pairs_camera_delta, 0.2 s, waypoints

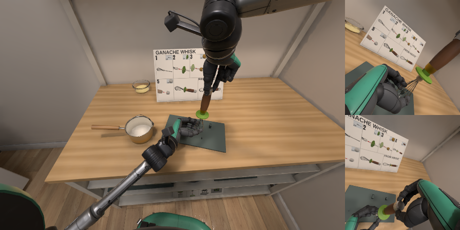R 115 -82 390, -2 71 70, 58 -56 59, 16, tips 14 28 124, 24 61 125, 6 58 125, -10 43 56, -22 42 51. L 104 46 514, 94 -1 35, 26 69 -68, 21, tips 15 -27 124, 21 -62 125, 4 -63 126, -12 -57 122, -28 -59 109. Base. Head 9 41. Camera 522, -1 -70 -72

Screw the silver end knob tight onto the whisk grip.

R: position x=+0 y=+0 z=-1 rotation rx=-0.1 ry=+0.0 rz=-0.2 grip=-15 thumb thumb_x=+4 thumb_y=+14 thumb_z=-3 index index_x=-2 index_y=-9 index_z=-3 middle middle_x=+0 middle_y=-4 middle_z=-1 ring ring_x=+0 ring_y=+0 ring_z=+0 little little_x=+0 little_y=+0 little_z=+0 | L: position x=+0 y=+0 z=+0 rotation rx=+0.1 ry=-0.1 rz=+0.1 grip=-15 thumb thumb_x=+2 thumb_y=-25 thumb_z=-8 index index_x=-1 index_y=+12 index_z=-4 middle middle_x=+0 middle_y=+15 middle_z=-8 ring ring_x=+0 ring_y=+0 ring_z=+0 little little_x=+0 little_y=+0 little_z=+0 | base forward=+0 left=+0 turn_left=+0.0
